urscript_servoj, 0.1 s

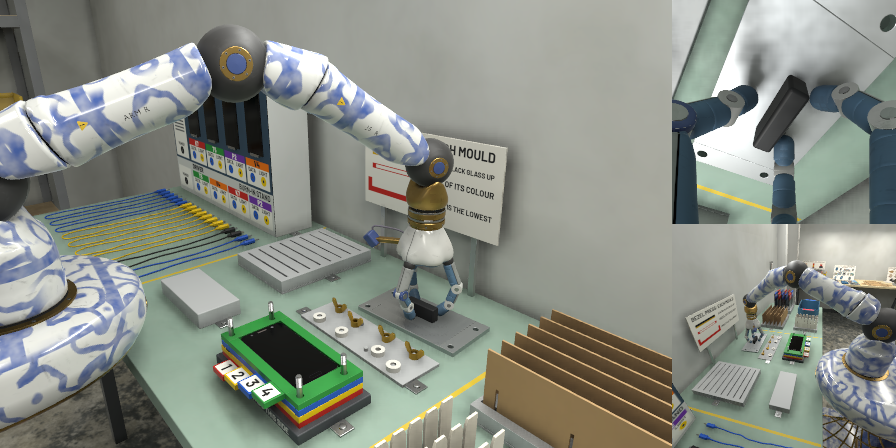R joints 14 63 -4 62 5 55 -28, 639 -162 27, 0 1 -100, 99 16 0, 45, tips 0 -30 146, 26 15 146, -26 15 146. Torso joints 574. Base. Camera 96 -732 473, 51 78 -35, 83 -55 -2
servoj([0.2432, 1.1006, -0.0672, 1.0844, 0.0844, 0.9617, -0.4850])
rq_move(175)
set_thumb([0.000, -0.030, 0.146])
set_index([0.026, 0.015, 0.146])
set_middle([-0.026, 0.015, 0.146])
set_torso([0.574])
set_base([0.000, 0.000, 0.0000])

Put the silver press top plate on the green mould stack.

rq_move(180)
set_thumb([0.000, -0.028, 0.146])
set_index([0.024, 0.014, 0.146])
set_middle([-0.024, 0.014, 0.146])
